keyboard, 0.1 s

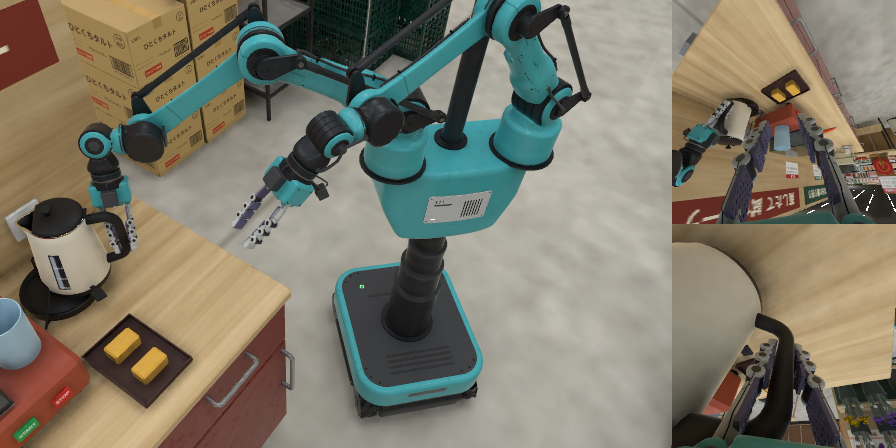R -444 1021 843, 11 93 -34, 96 0 29, 22. L -126 806 709, -59 77 -24, 50 11 -86, 41. Camera 1987, 4 74 67, 100 -6 0

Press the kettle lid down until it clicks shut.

R> a4 f1 s4 x22
